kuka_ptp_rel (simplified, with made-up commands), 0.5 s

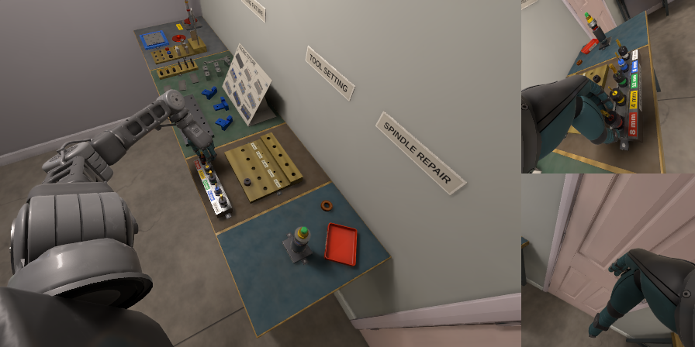R joints -1 70 49 135 85 -107 31, 344 -400 484, 0 0 -100, 100 0 0, 96, tips 15 -12 123, 21 106 124, 4 106 125, -13 107 122. L joints -32 54 38 68 99 -87 -105, 252 665 66, 1 -1 -100, -50 87 -1, 39, tips 15 -20 124, 24 -74 125, 6 -73 125, -10 -40 66. Torso joints 689. Base. Head 63 56. Camera 192 64 782, 25 50 -83, 89 -45 0

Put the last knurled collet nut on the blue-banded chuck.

L: PTP_REL {A1 -1.01, A2 -0.45, A3 1.18, A4 0.84, A5 -0.38, A6 0.45, A7 1.51}
L: GRIP(38.9)
